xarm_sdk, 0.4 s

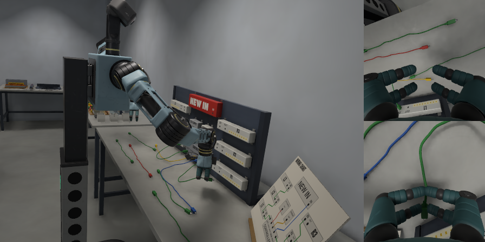R 426 -280 58, 3 -3 -100, 61 79 0, 0, tips 19 -4 107, 19 6 108, -19 11 108, -19 -11 108. L 284 407 173, 2 -1 -100, 29 96 -1, 24, tips 19 20 109, 19 -20 109, -19 -20 109, -19 20 109. Base. Camera -184 -1214 589, 44 87 -22, 90 -43 9
right.set_servo_cartesian([426.5, -280.5, 58.3, -179.9, 2.6, 142.6])
right.set_gripper_position(0)
right.move_thumb(18.6, -4.0, 107.4)
right.move_index(18.6, 6.1, 108.0)
right.move_middle(-18.6, 11.1, 107.8)
right.move_ring(-18.6, -10.9, 107.9)
left.set_servo_cartesian([284.1, 406.7, 172.9, -179.7, 1.5, 163.2])
left.set_gripper_position(186)
left.move_thumb(18.6, 20.2, 109.0)
left.move_index(18.6, -20.4, 108.8)
left.move_middle(-18.6, -20.4, 108.9)
left.move_ring(-18.6, 20.4, 109.0)
base.move(0.0, 0.0, 0.0)

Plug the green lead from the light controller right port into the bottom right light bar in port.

right.set_servo_cartesian([444.8, -209.9, 61.1, -180.0, 2.8, 173.1])
right.move_thumb(18.6, 9.3, 94.6)
right.move_index(18.6, -13.8, 86.2)
right.move_middle(-18.6, -9.8, 86.2)
right.move_ring(-18.6, 10.2, 86.3)
left.set_servo_cartesian([284.1, 406.9, 172.8, -179.7, 1.5, 163.2])
left.set_gripper_position(184)
left.move_thumb(18.6, 20.0, 109.0)
left.move_index(18.6, -20.6, 109.0)
left.move_middle(-18.6, -21.0, 109.1)
left.move_ring(-18.6, 21.0, 108.9)
base.move(0.2, 0.0, 0.0)
